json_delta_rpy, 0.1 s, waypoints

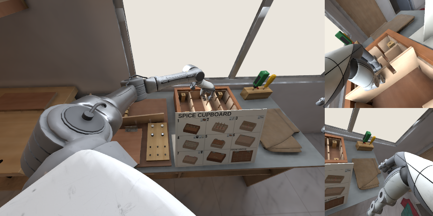R 604 -153 407, 0 0 -100, 100 0 0, 104, tips 9 -10 133, 25 112 135, 7 113 135, -11 113 131. L 765 232 108, 7 -10 -99, -61 79 -12, 2, tips 17 -42 133, 25 -61 135, 7 -59 135, -11 -46 60. Base. Head 41 48. Camera 116 52 701, 50 44 -75, 65 -76 0

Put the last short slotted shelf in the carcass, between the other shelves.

{"right": {"position": {"x": 0.1, "y": 0.1, "z": -0.1}}, "left": {"position": {"x": 0.6, "y": -0.1, "z": -39.0}, "rotation": {"roll": 0.0, "pitch": -0.1, "yaw": 0.1}, "grip": 0.00, "thumb": {"thumb_x": 4.0, "thumb_y": -48.1, "thumb_z": -32.0}, "index": {"index_x": -5.2, "index_y": 26.3, "index_z": -14.0}, "middle": {"middle_x": -2.5, "middle_y": 25.3, "middle_z": -16.8}, "ring": {"ring_x": 0.1, "ring_y": 1.6, "ring_z": 1.6}}, "base": {"forward": 0.0, "left": -0.4, "turn_left": -0.1}, "head": {"pan": -0.2, "tilt": 0.0}}
